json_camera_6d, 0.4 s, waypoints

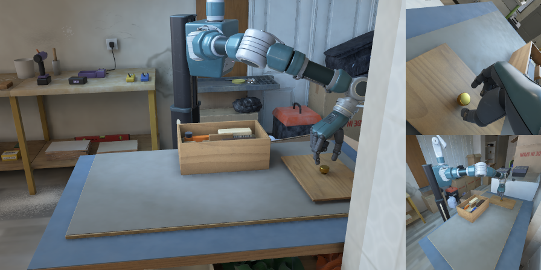R 364 70 1130, 2 93 36, -93 15 -34, 28, tips 15 17 125, 16 76 126, 6 44 74, -10 41 66, -21 39 59. Base. Camera 557, -2 -93 -36
{"arm": {"position": [0.364, 0.070, 1.130], "rotation": [0.372, 0.330, -0.867, -0.928, 0.153, -0.340], "gripper": 0.028, "thumb": [0.015, 0.017, 0.125], "index": [0.016, 0.076, 0.126], "middle": [0.006, 0.044, 0.074], "ring": [-0.010, 0.041, 0.066], "little": [-0.021, 0.039, 0.059]}, "base": [0.000, 0.000, 0.000]}

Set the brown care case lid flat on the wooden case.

{"arm": {"position": [0.364, 0.086, 1.136], "rotation": [0.373, 0.331, -0.867, -0.928, 0.152, -0.341], "gripper": 0.018, "thumb": [0.015, 0.023, 0.125], "index": [0.015, 0.068, 0.126], "middle": [0.006, 0.044, 0.074], "ring": [-0.010, 0.041, 0.066], "little": [-0.021, 0.039, 0.059]}, "base": [0.000, 0.000, 0.000]}
